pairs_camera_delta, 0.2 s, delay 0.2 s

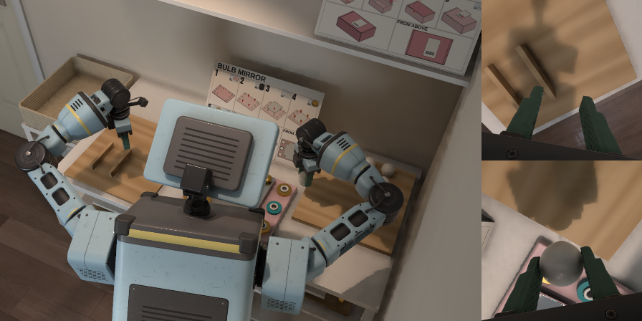R 213 57 1797, 0 68 73, 31 70 -64, 44. L -388 -67 1811, -2 67 74, 35 70 -62, 43. Base. Camera 1470, 2 -68 -74

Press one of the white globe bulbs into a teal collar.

R: position x=-80 y=+39 z=-34 rotation rx=-0.3 ry=-0.3 rz=+0.3 grip=-10 | L: position x=+0 y=+0 z=+0 | base forward=+0 left=+0 turn_left=+0.0
